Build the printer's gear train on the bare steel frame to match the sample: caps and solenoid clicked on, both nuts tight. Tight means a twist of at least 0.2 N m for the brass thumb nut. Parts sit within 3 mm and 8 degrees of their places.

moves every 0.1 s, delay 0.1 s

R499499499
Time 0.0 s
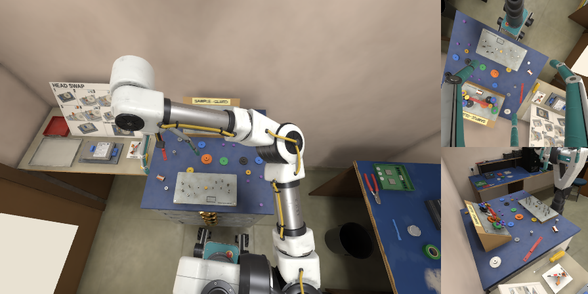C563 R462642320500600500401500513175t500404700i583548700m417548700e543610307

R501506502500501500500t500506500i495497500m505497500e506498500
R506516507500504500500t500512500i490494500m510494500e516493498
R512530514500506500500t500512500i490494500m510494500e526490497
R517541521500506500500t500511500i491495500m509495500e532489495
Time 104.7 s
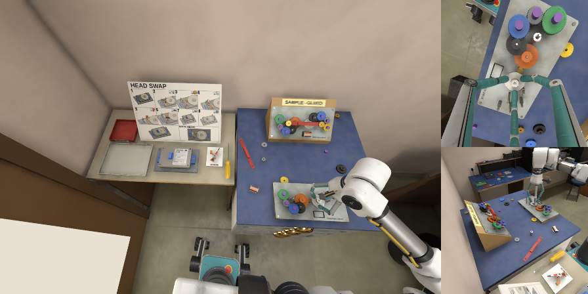C563 R605694292500600500518500598031t500478700i519511699m480512699e647649215

R529475529e498491517
R540487539500499500500e498493519
R545499543e498494521
R546506545e498496522
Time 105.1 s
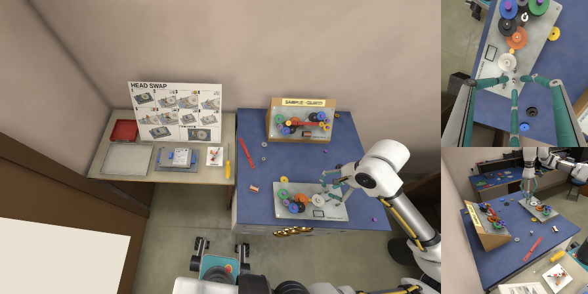C563 R617689305499600500517501599030t500478700i519511699m481511699e646647223

R547508546
R546509546
R545511544
R541518539501499499500
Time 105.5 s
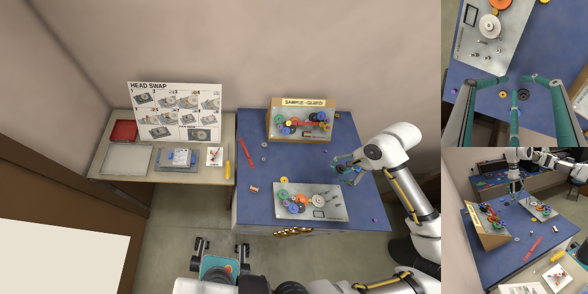C563 R634692320499600499517501599030t500478700i519511699m481511699e644645233

R534524533
R521527521
R510525510
R502516502
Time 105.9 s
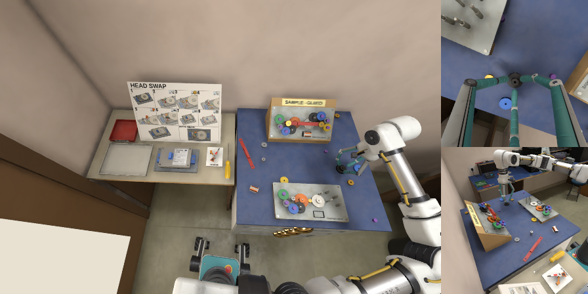C563 R643701329499600499516501599030t500478700i519511699m481511699e642646239

hold
R498501499
hold
hold
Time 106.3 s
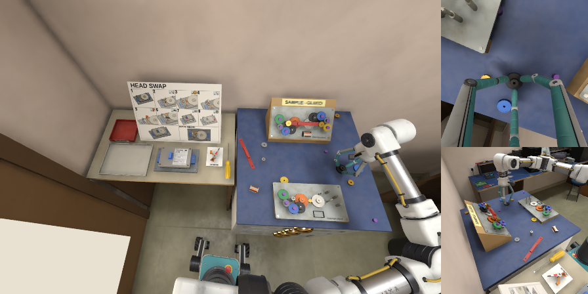C563 R643704329500600500516500599030t500478700i519511699m481511699e643647238

Rt500503500i498499500m502498500
R498499499t500505500i496498500m504497500
Rt500505500i496498500
Rt500505500i496498500m504498500
Rt500505500i496498500m504498500
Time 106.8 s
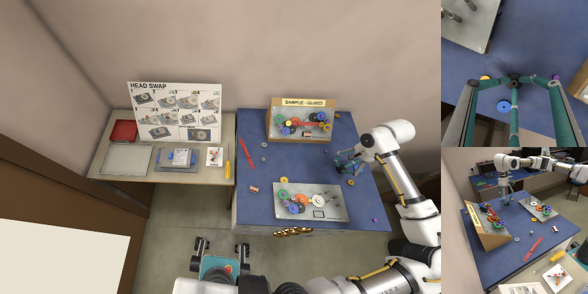C563 R643704329500600500516500599020t500484700i515508699m485508699e643647238

Rt500505500i496498500m504498500
Rt500505500i496498500m504498500
Rt500502499i498499499m502499499
Rt500506497i493496497m507495497
R499499499t500509496i488493495m513492495
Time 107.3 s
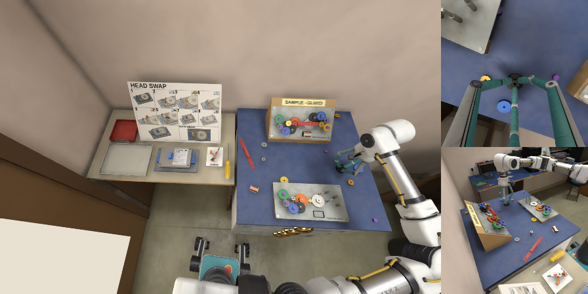C563 R643704329500600500516500599015t500487700i512507700m487508700e643647238

Rt500511496i486492495m515491494
R498496498
R496486496500498500500
R492475493500495500500
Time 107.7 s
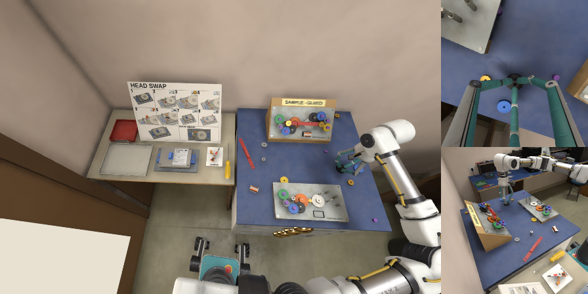C563 R643704329500600500516500599012t500489699i511506699m488507699e643647238

R480468483500492500500e502492490
R467468471500490500500e504493482
R457474462500490500500
R453479458500489500500
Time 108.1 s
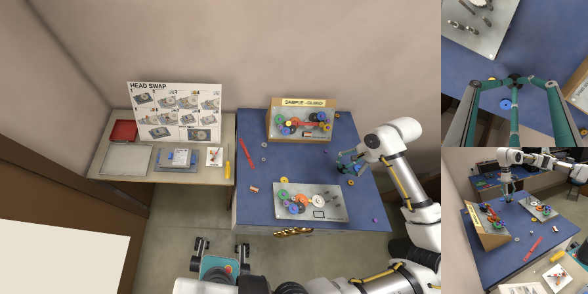C563 R636694323500600500506500600012t500489699i511506699m488507699e644645232

R452484458499489500500
R452485458499489500500
R452487458499489501500
R455491461499489501500i487494495m515491494
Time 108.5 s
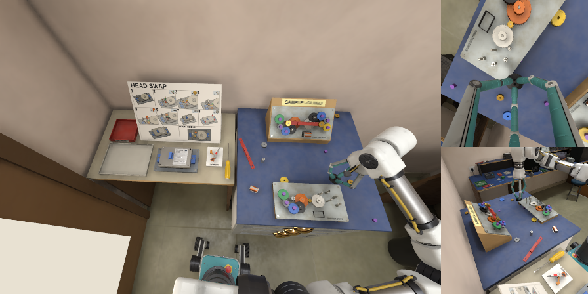C563 R619688308501600501493499600012t500489699i511506699m488507699e646646224

R466500471499491501500
R479509482499494501500
R490510492499497501500
hold
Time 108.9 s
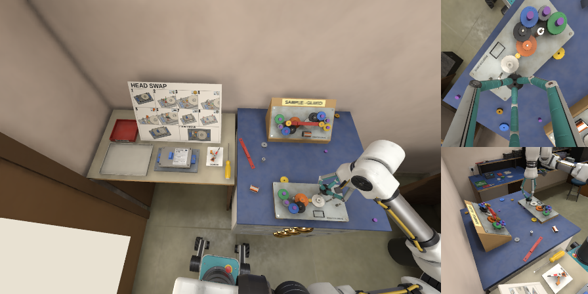C563 R609689299501600500483500598012t500489699i511506699m488507699e646647221

hold
hold
R498500498
R498502497
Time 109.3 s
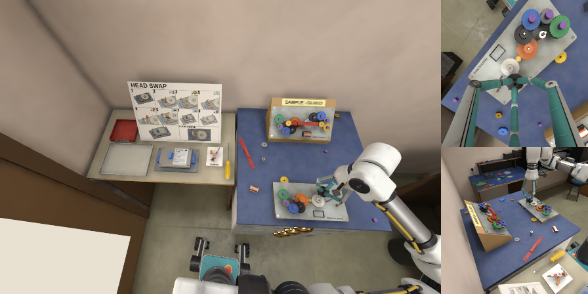C563 R608690299500600500482500598012t500489699i511506699m488507699e646647221

R498503497
R499504498
R499505499
R499506500t500509497i486495495m514490494
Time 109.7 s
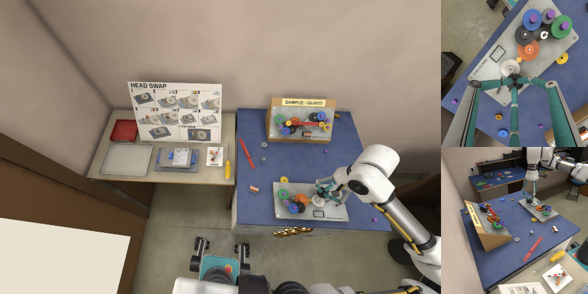C563 R608692298500600500482500598012t500489699i511507699m488507699e646648220

R499508499
R499509499
R498508499
R498505499i488493495m516492494
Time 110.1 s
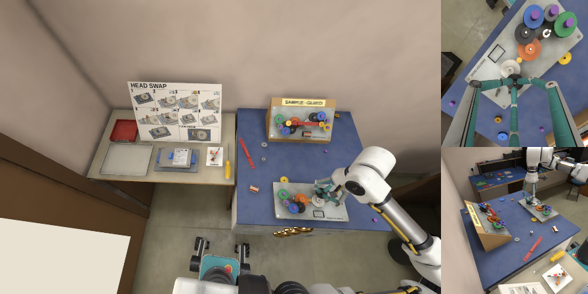C563 R608695298500600500482500598013t500489699i510508699m487506699e647649219

R499502499
R499500499
hold
hold
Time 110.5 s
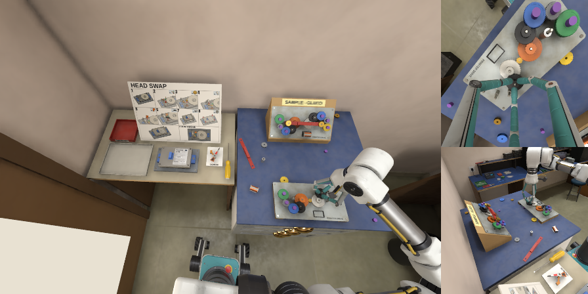C563 R608696298500600500482500598012t500489699i511507699m487507699e647649219

Rt500507498i490495496m512494495
Rt500502500i497498499m504498499
Rt500499500i501500500m499500500
Rt500499500i501501500m499501500
Rt500498500i501501500m498501500
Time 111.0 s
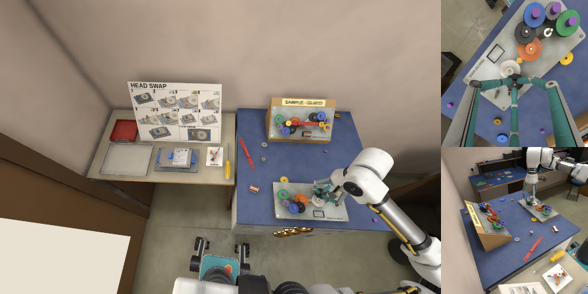C563 R608696298500600500482500598015t500487699i512507699m486507700e647649219

Rt500498500i502501500m498501500
Rt500495500i505503500m496503500
Rt500495500m495503500
Rt500496500m496503500
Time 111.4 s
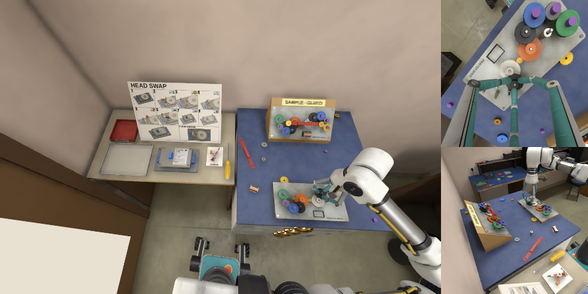C563 R608696298500600500482500598023t500483699i515509699m483509699e647649219

Rt500498500m497502500
R498497500i501500500m500501500
R494490503t500499500m501499500
R486483508
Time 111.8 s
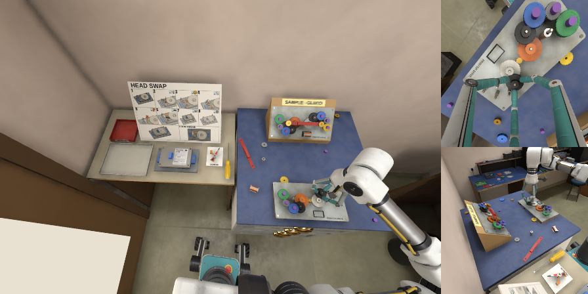C563 R608696299500600500482500598029t500480699i517511699m480512699e646648220

R472484519501499500500m502499500e496486529
R458491530e491482542
R449498537500499500500
R446501539
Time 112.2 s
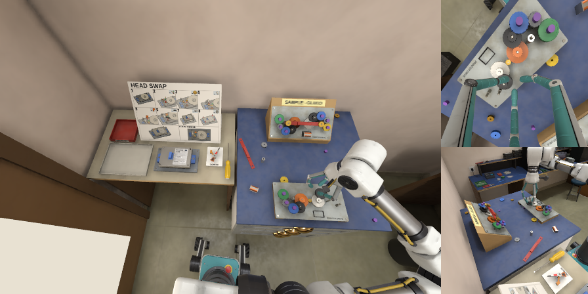C563 R598692306500600500481500598028t500480699i518510699m482510699e643642233

R446502539500499500500
R446502539
R446502539e474488552
R446503539
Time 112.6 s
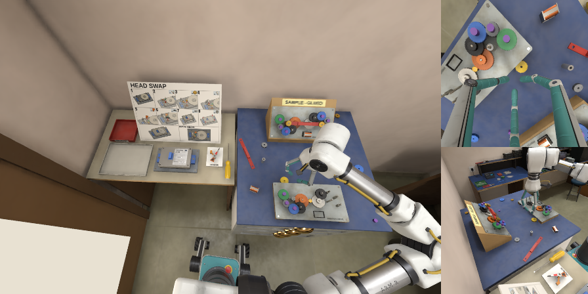C563 R580693320500600499480501598028t500480699i518510699m483510699e635637254

R446503539501499500500
R448505537
R454509533
R464513525
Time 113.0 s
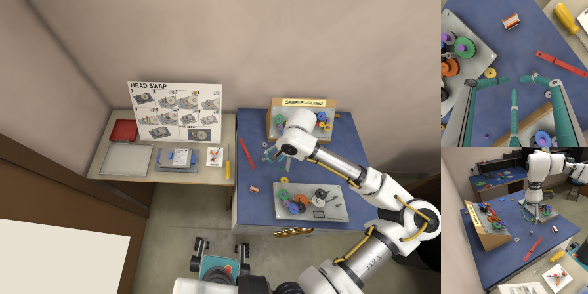C563 R561695334501600499480501598028t500480699i518510699m483510699e623635271

R478518515
R490520506e497509506
R497514500e502507500
R499506499e503504498
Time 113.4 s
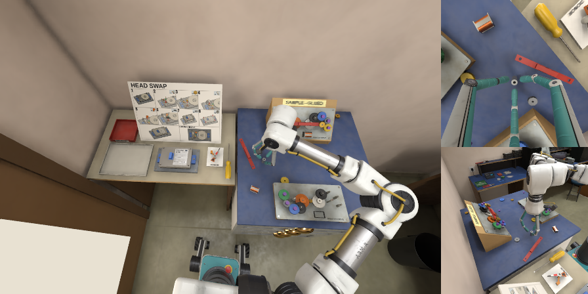C563 R555701339501600499480501598028t500480699i518510699m483510699e620637276

Re502500498
hold
hold
hold
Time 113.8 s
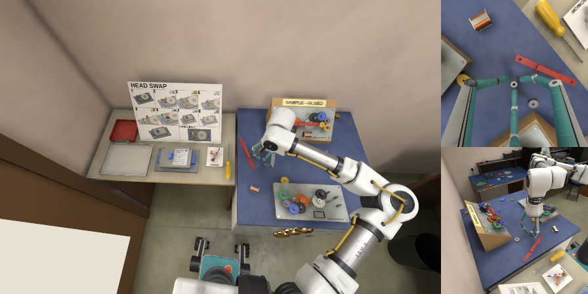C563 R554702339500600500479500598028t500480699i518510699m483510699e620637275

Rt500502500i498499500m502499500
Rt500504500i496498500m504497500
Rt500504500
Rt500504500i497498500m504497500
Rt500504500i497498500m504498500
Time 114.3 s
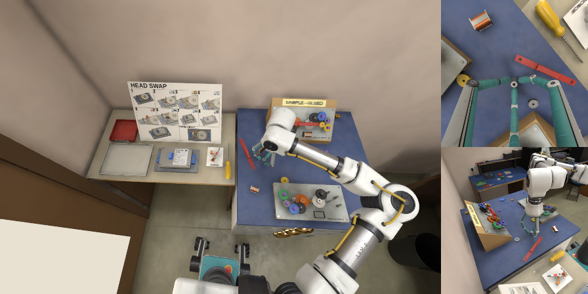C563 R554702339500600500479500598018t500484699i514508699m487508699e620637275

Rt500504500i497498500m504498500
Rt500504500i497498500m504498500
Rt500504500i497498500m504498500
Rt500501500i499499500m501499500
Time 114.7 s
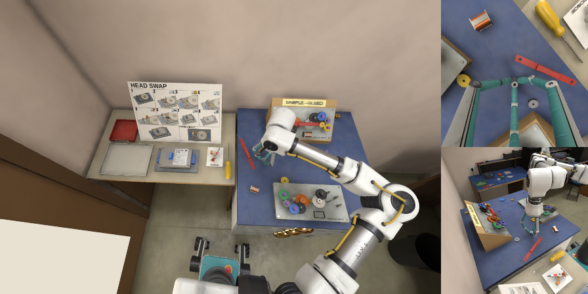C563 R554702339500600500479500598012t500488700i511507700m490506700e620637275

Rt500505498i494496497m506496497
Rt500509496i488493495m512493494
Rt500511496i486492495m514492494
R499497499500499500500i487493495
